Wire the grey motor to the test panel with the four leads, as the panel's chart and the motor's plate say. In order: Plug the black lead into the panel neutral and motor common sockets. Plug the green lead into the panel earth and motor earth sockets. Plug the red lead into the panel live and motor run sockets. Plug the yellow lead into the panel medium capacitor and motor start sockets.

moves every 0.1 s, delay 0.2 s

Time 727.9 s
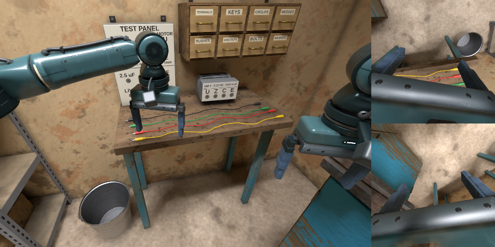C534 R563569303499600500402499519110e624525261 L482571345500600500402500517110e415528313 E511534

hold
R500498500 L500498500
R500492500e500492500 L500492500e500492500
R500484500e500484500 L500484500e500484500
R500477500e500478500 L500477500e500478500
R500473500e499476500 L500473500e501476500
R500475500e499477500 L500475500e501477500
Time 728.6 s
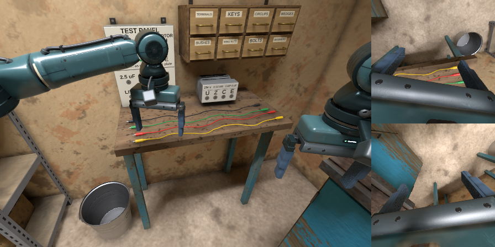C534 R563568303499600500402499519110e624525261 L482571345500600500402500518110e415528313 E511534

R500480500e500480500 L500480500e500480500
R500482500e500481500 L500482500e500481500
R500481500e500481500 L500481500e500481500
R500480500e500481500 L500481500e500481500
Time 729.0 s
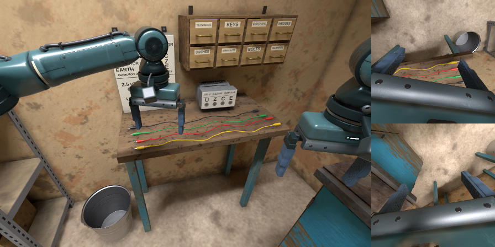C534 R563567303499600500402499519110e623523261 L482569345500600500402500518110e416526313 E511534

R500482500e500481500 L500482500e500481500
R500482500e500481500 L500481500e500481500
R500481500e500481500 L500480500e500481500
R500483500e500482500 L500483500e499482500
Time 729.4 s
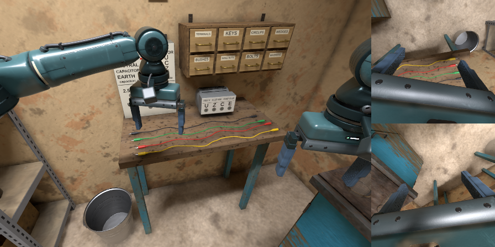C534 R563567303499600500402499519110e623524261 L482569345500600500402500518110e416527313 E511534

R500490500e501486500 L500491500e499487500
hold
hold
hold
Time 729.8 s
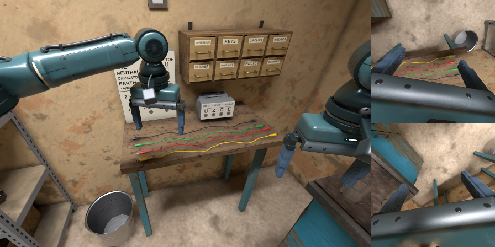C534 R563568304499600500402499519110e624525261 L482570345500600500402500518110e415527313 E511534

hold
hold
hold
L501501502501501499500
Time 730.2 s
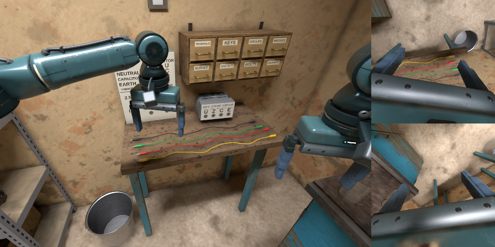C534 R563569303499600500402499519110e624525261 L482571345500600500402500517110e415528313 E511534

L503503504503503499500
L506505506504504498500
L509506508506506497500
L511506511508509496500
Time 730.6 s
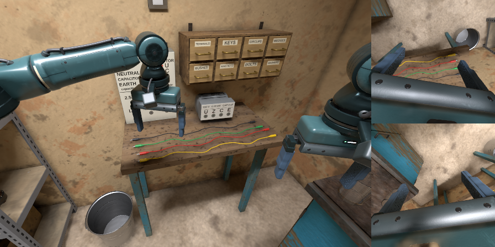C534 R563569303499600500402499519110e624525261 L483572346501600502402501520110e415528313 E511534

L514507513511511495500e499501500
L516508514512513494500e497501499
L519507516514515494500
L522507516516518494500
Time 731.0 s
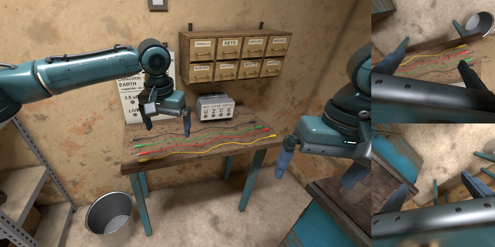C534 R563569303499600500402499519110e624525261 L489575351510598516407503536110e415530313 E511534

L526505516519521494500e500507501
R500500500 L529503514520523493500e498506500
L531500512522525493500e499505500
L533497510523527493500e498507500
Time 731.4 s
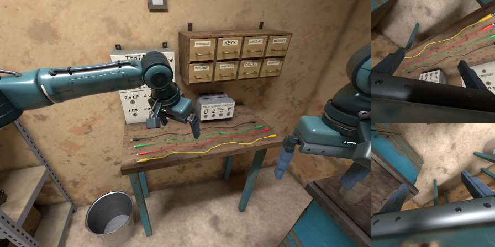C534 R563569303499600500402499519110e624525261 L497577358523592533418499558110e415532314 E511534

L534493507525528494500e498507500
L533490503527529494500e496507499
L531487499528529494500e492505497
L528485497528529494500e493504497
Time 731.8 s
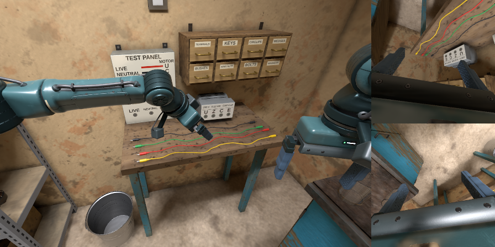C534 R563569303499600500402499519110e624525261 L511576362546574548446481582110e414535314 E511534

L525483494530530494500e491504496
L523481488531530494500e491504496
L520480482533530494500e491505496
L518478477535530493500e491506496
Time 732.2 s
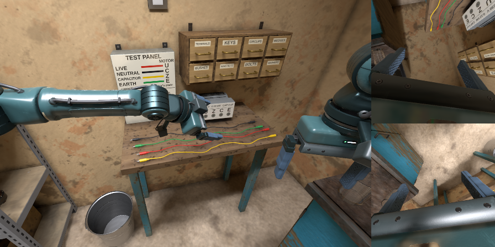C534 R563569303499600500402499519110e624525261 L522569360572549549479447583110e412536313 E511534

L515478471537530493500
L511478465538531493500
L507480458540532493500
L502485453540532493500
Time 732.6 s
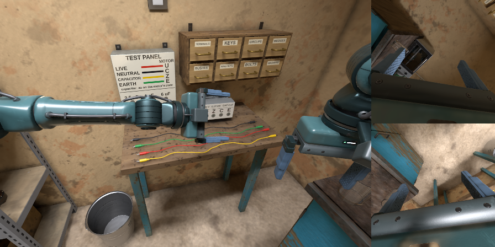C534 R563569303499600500402499519110e624525261 L530561350593520530503413549110e408538311 E511534

L496493449540533493500
L492499446540535494500
L489506445539537497500
L488513449536537502500e510489505
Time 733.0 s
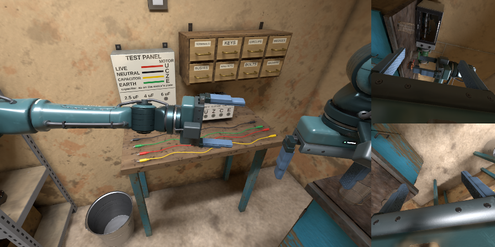C534 R563569303499600500402499519110e624525261 L530556330599505491504401489110e407539310 E511534

L486521459533535507500e515488507
L484526471531532512500e519486508
L480529484529529516500e519483507
L476530495528526518500e520482506
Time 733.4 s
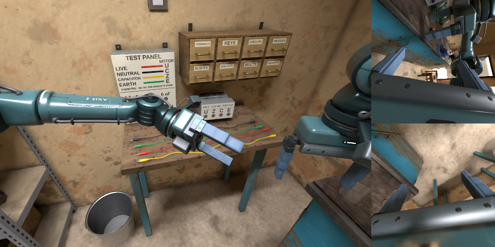C534 R563569303499600500402499519110e624525261 L525562311583526450491418443110e410535312 E511534

L473530506527523520500e519483505
L471527516527521522500e519483504
L470521523526518523500e519483503
L469516529525514523500e518484502
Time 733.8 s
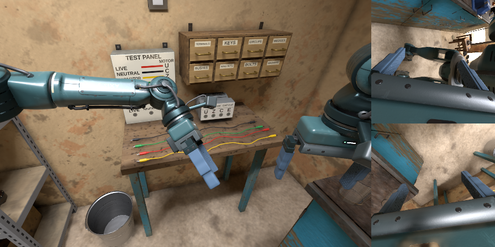C534 R563569303499600500402499519110e624525261 L515574310550566444484443419110e417529314 E511534

L469511533523512523500e516484501
L468505535522510524500e517486501
L469500536521508524500e516486500
L470496534519506523500e515487499
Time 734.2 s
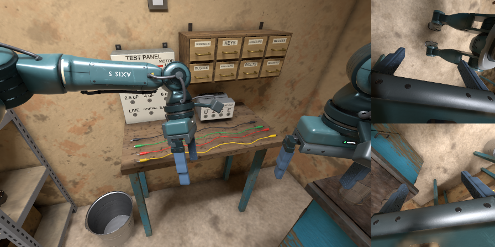C534 R563569303499600500402499519110e624525261 L502581322513593465481467407110e424522315 E511534

L471492532517505522500e514488499
L473489528515503521500e513490499
L475487525513502519500e511490499
L478486521512501517500e510492499
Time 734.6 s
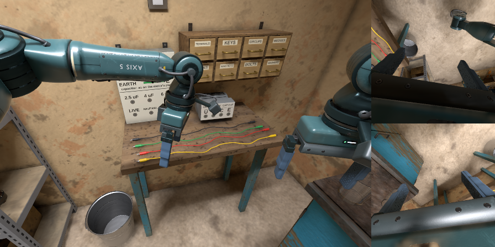C534 R563569303499600500402499519110e624525261 L489578335479597490481486403110e430517315 E511534

L482486517510501515500e509493499
L486488513508501512500e507495499
L490491510506501509500
L494494506504500506500
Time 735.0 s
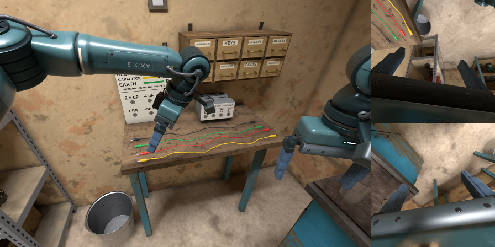C534 R563569303499600500402499519110e624525261 L481573343457590505482497402110e435513315 E511534

L497496503
hold
hold
hold
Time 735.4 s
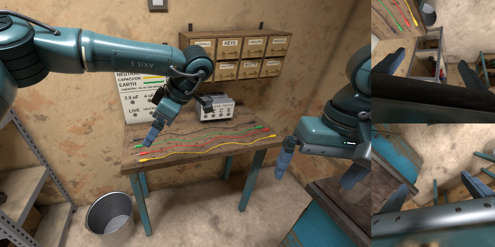C534 R563569303499600500402499519110e624525261 L478570346451586509482500402110e436512314 E511534

B502500502
B510499508
B521499517
B534499526
B545499535
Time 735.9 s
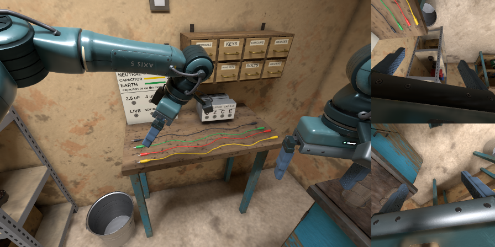C534 R563569304499600500402499519110e624525260 L478570346451587510482500402110e437512314 E511534

B553498543
B560498548
B565499552
B568499554
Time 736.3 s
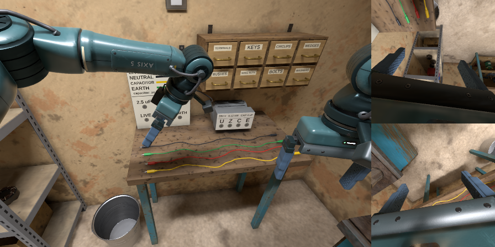C534 R563569304499600500402499519110e623525256 L478570346451587509482500402110e437512313 E511534

B568499555
B566499553
B562499549
B555499544
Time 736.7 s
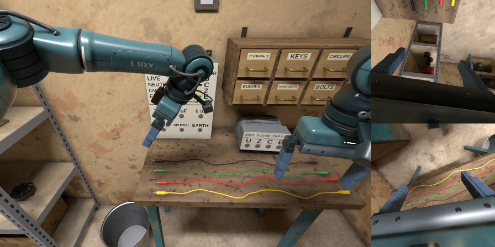C534 R563569303499600500402499519110e623525255 L478571346451587509482500402110e437512312 E511534

B546499537
B536499530
B525499521
B513499511
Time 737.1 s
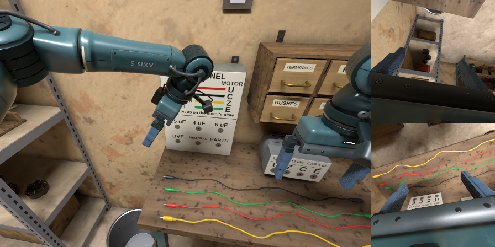C534 R563569303499600500402499519110e624525258 L478571346451587509482500402110e437512313 E511534

hold
L500499498
hold
hold
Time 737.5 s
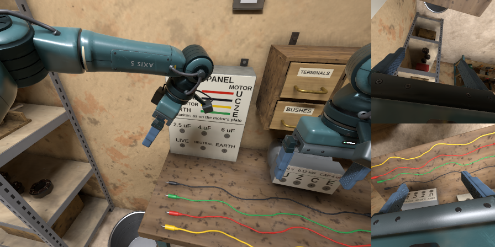C534 R563569303499600500402499519110e624525261 L478571346451587509482500402110e436512314 E511534

hold
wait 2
E490504
E468514
E443525
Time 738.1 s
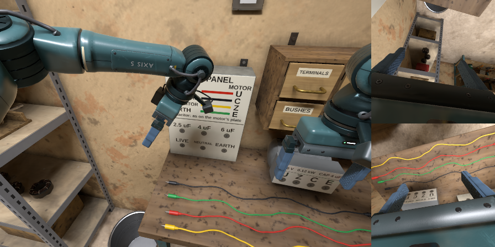C534 R563569303499600500402499519110e624525261 L478571346451587509482500402110e436512314 E511534

E433530
E445524
hold
hold
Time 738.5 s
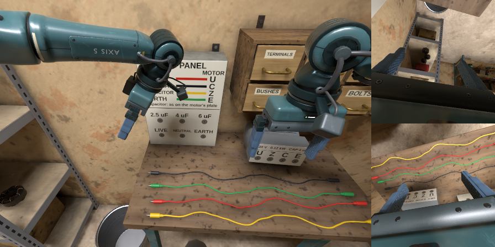C538 R549567314499600500400499501110e616523283 L458569340450587501499500400110e422510302 E501539

hold
hold
hold
hold
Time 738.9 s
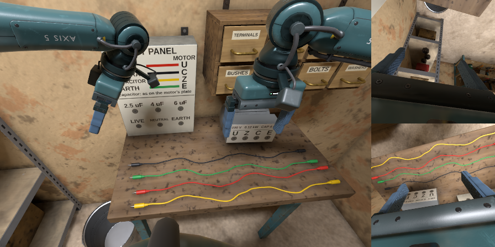C541 R539566319499600500400499490110e609522296 L446568335450587495511500401110e414509293 E494541

R510507505500501500500 L502507500e504497500
R523515511501502500487 L503514501500500500486e507496501
R539524519503507499500 L506522502e509502505
R549528525506513497473 L508527503500500500472
R556531529509521496500 L508530503
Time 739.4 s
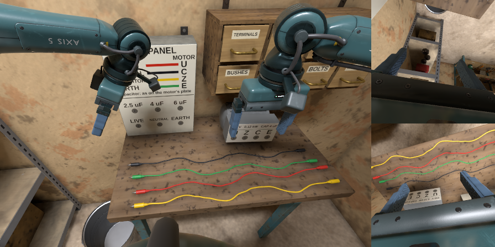C541 R545570322499600501400499492101e612525294 L446572336450587495511500401099e416508293 E494541

R559530530512527495471 L508529503500500500468
R561529531513531494500 L509527503
R562528531514532494469 L510527503500501500464
R560526530515533494500 L508526503
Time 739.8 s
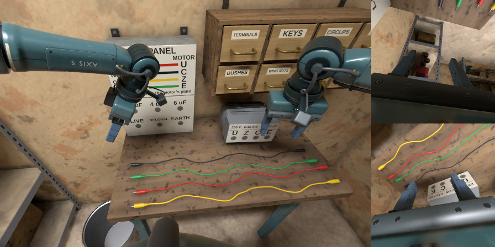C541 R568583334507599513403504525066e622532283 L450584337450586495511500401065e419513297 E494541

R557525527515534494477 L508525503500501500472
R551524525515534494500e502505496 L507524502
R546526522515533494500 L507526502
R540530520514530494500 L506532502
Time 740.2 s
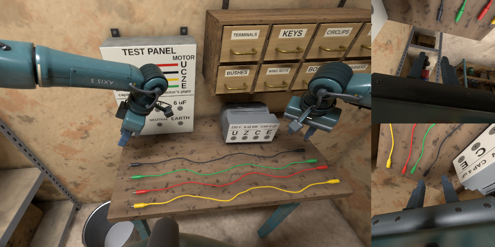C541 R592594346525594524426502567030e627537276 L453594338450586495510500400029e423520300 E494541

R534536517512526495500 L505536502
R523535511507516497500 L503535501
R511528506 L502528501501500499500
R502516502 L501516500
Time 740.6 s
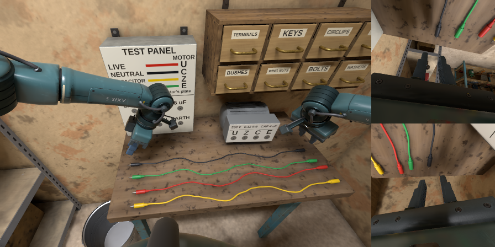C541 R609607353542587526459493591029e625540278 L456608339450586495510500400023e427527303 E494541

L500506500
hold
hold
R501506501 L500507499
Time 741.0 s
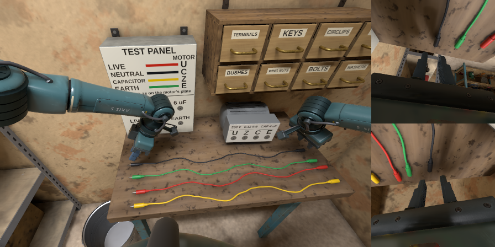C541 R610613354543586526460492591029e624542280 L456614339450587496510501400023e428532304 E494541

R502513502 L500515499500499500500
R503521502501499500500 L501523498
R502525501 L501525499499499500500
R501522500 L500522499
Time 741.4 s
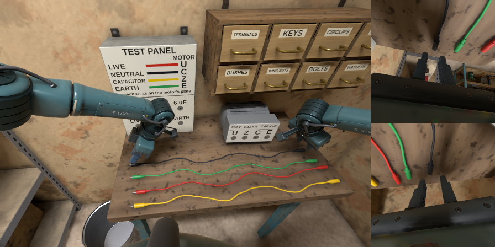C541 R611617355543586526460492591029e624543281 L456618339450587495511501401023e429534304 E494541

R499516500 L500516500
R499509500 L500508500
L500503500
hold
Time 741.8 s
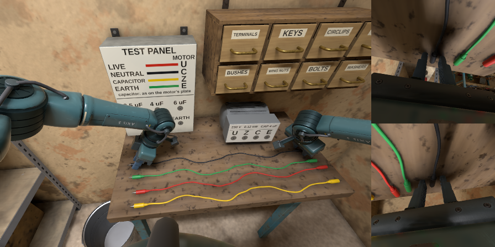C541 R611625355543586527460491591029e623546282 L456626338450586494511500401023e431540305 E494541

R500502500499500500471 L500501500500500500477
hold
hold
hold
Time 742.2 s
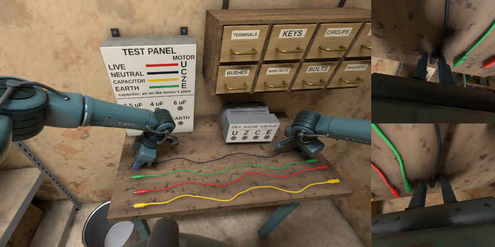C541 R611625355544586526460493591021e622546283 L456626339450586495511500401013e431540305 E494541

hold
hold
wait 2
R498491496500497500500 L501491501500503500500
R494481492500493500500 L502482503500509500500e498481499
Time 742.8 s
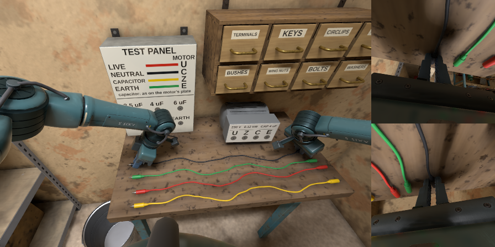C541 R611625355543586527460492591011e622546283 L456626339450586494511500401011e431540305 E494541

R488475489500486499500 L505475507500519500500e499476499
R481476487499480499500 L508476509500527500500
R475479487499476499500 L511479512500532500500
R469481488499474499500 L513481515500535500500
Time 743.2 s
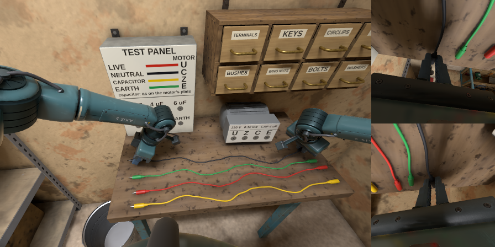C541 R607618351540586533447493584011e627543276 L458619340450586504492500400011e430532304 E494541

R464485488499473498500 L516485517499535500500
R461488489499474498500 L517488518499535500500
R460491491499474499500e501496499 L518491519500535500500
R460494493498474499500e499496503 L518493520500535500500
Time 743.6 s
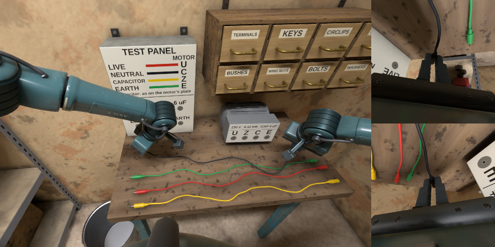C541 R596611347529586543422495563011e629542271 L462612346456587525451500413011e429527303 E494541

R461497496498474499500e498497506 L518496521500535500500
R464500499499474499500 L517499522500534500500
R468502502499475499500 L515502522500533499500
R473504505499478499500 L512504522499531499500
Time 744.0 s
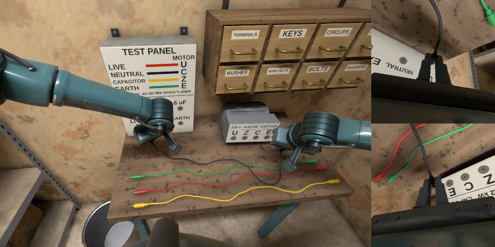C541 R580608344513586549405498530011e629541272 L470609354473586543415500448011e427524302 E494541

R480507511499485499500 L508506522500522500500
R487508514500492500500 L504508521500511500500
R494506510500497500500 L502506513500504500500
R499502504500499500500
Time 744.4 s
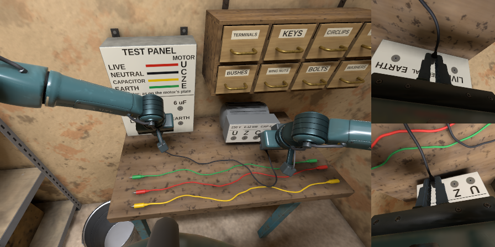C541 R568609346499586550400500499011e626541276 L475610363494587550401500487011e423526302 E494541

hold
hold
R501501502 L500501503
R502501505501500500500 L500502506501498500500
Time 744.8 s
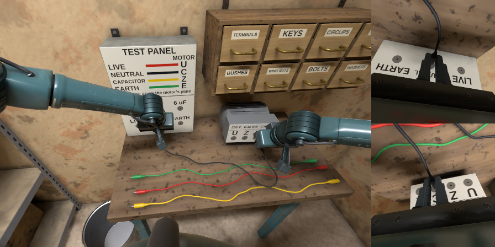C541 R567611349498586550400500496011e625541279 L475612367495587550400500491011e424528302 E494541

R502503507501499500500 L500503507
R501503508 L499504508
R501503507 L498504507
R500503506 L499503506
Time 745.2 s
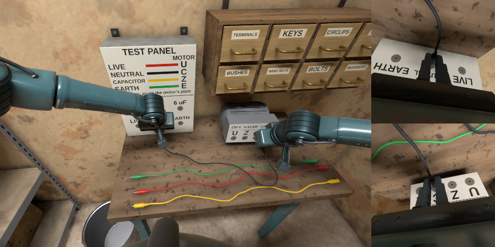C541 R567612350498586551400500496011e625542279 L475612368495586551401500489011e425529303 E494541

R500502507 L499501507
R500500508 L500500508
R500499506
hold
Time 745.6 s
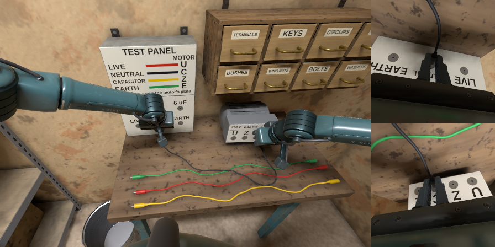C541 R567613353497586551400500496011e624542281 L475614371494586551401500489011e426530303 E494541

hold
hold
R500499512 L499500513
R499499519 L498500521
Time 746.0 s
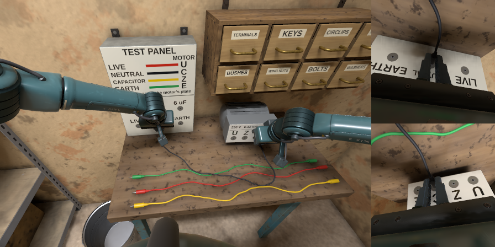C541 R567613354497586550400500495011e623542282 L475614372494586550401500488011e426531304 E494541

R500499518 L498499521
hold
R501499506 L500499507
R501499499 L500499498
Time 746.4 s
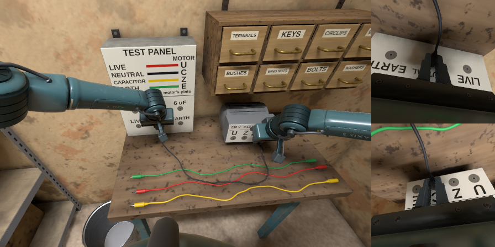C541 R567613357497587549400500496011e622542285 L474614376494588548401500488011e428533305 E494541

R501499498 L500499496
hold
hold
L500499499 B500500500
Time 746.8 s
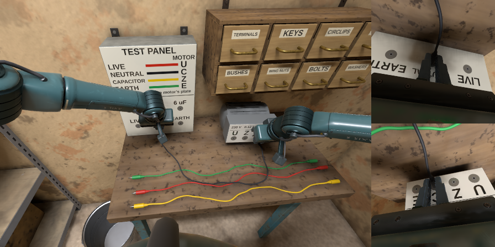C541 R567613356497586551400499495011e623542282 L474614374495586551401500489011e427531303 E494541

hold
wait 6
R500498499501500500510 L500500499500500500510
hold
R500499499
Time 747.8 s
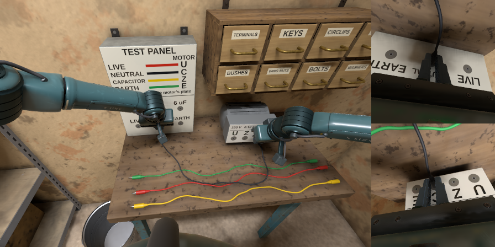C541 R567613356497586551400499495011e623542282 L474614374495586551401500489011e427531303 E494541

hold
hold
R503496495500501500500 L500494494500499500500
R507488488500503500500 L500486484500498501500
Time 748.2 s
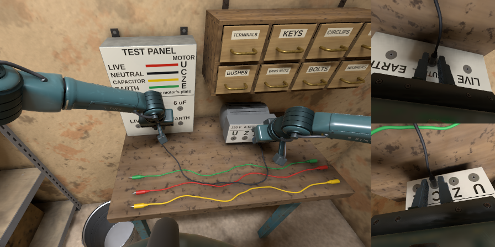C541 R567612356497586551400499495021e623542282 L474614374495586551401500489021e427532303 E494541

R516482484500510500500 L497481473500490501500
R526482484500521500500 L493482465500478500500
R534486486500529500500 L490487462500470500500
R537491488500533500500 L488491461500466500503
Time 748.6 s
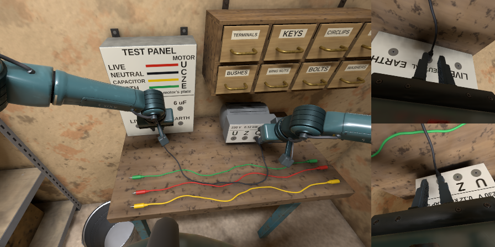C541 R572607351502586551400499505021e626541278 L473608366489586550402500479021e425527302 E494541

R539495489499534500500 L487495461500465500500
R541498490499534500497 L487498460500465500500
R542501491500534500500 L487502461500465500500
R542503493500534500500 L487503462500465500500e506499501
